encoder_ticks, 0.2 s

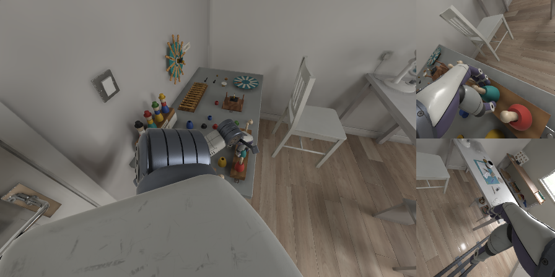R joints 110 4 -83 69 -108 90 -116, 622 67 1240, 0 0 -100, 100 0 0, 96, tips 15 -12 123, 21 106 124, 4 106 125, -13 107 122, -28 104 102. L joints -21 23 27 126 21 -77 17, 378 442 843, 0 0 -100, -91 -42 0, 39, tips 16 -19 124, 24 -72 125, 6 -73 125, -10 -43 56, -22 -41 51. Torso joints 726. Base. Head 71 48. Camera 76 74 1435, 22 63 -75, 94 -33 0
3304,2093,1107,2837,824,3069,732,96,15,-12,123,21,106,124,4,106,125,-13,107,122,-28,104,102,1812,2309,2355,3480,2285,1172,2243,39,16,-19,124,24,-72,125,6,-73,125,-10,-43,56,-22,-41,51,726,0,0,2048,2851,2597

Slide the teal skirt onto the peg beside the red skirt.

3304,2093,1107,2837,824,3069,732,96,15,-12,123,21,106,124,4,106,125,-13,107,122,-28,104,102,1832,2335,2370,3514,2307,1106,2255,56,16,-10,124,24,-82,125,6,-82,125,-10,-40,59,-21,-38,54,726,0,0,2048,2851,2597
